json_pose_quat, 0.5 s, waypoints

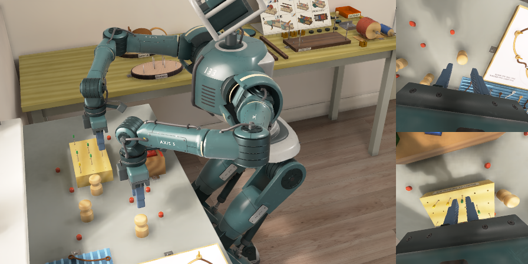R 473 -39 91, 0 0 -100, 0 100 0, 18. L 427 322 132, 0 -1 -100, -2 100 -1, 44. Base. Camera 588 1346 970, -26 -81 -53, -95 33 -2
{"right": {"position": [0.473, -0.039, 0.091], "rotation": [0.000, -0.001, 1.000, -0.002], "gripper": 0.018}, "left": {"position": [0.427, 0.322, 0.132], "rotation": [0.001, 0.008, -1.000, 0.003], "gripper": 0.044}, "base": [0.000, 0.000, 0.000]}

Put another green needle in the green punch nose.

{"right": {"position": [0.473, -0.039, 0.094], "gripper": 0.000}}
